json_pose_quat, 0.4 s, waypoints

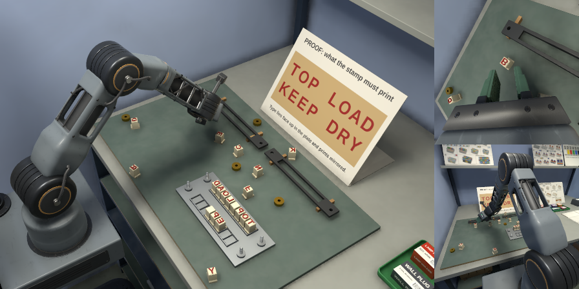R 597 182 86, 36 62 -69, 69 -68 -25, 30. Base. Camera -12 -851 1070, 39 62 -69, 84 -54 0
{"arm": {"position": [0.597, 0.182, 0.086], "rotation": [0.251, -0.865, -0.315, -0.299], "gripper": 0.030}, "base": [0.000, 0.000, 0.000]}

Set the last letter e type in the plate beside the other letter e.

{"arm": {"position": [0.584, 0.184, 0.084], "rotation": [0.238, -0.897, -0.338, -0.156]}}
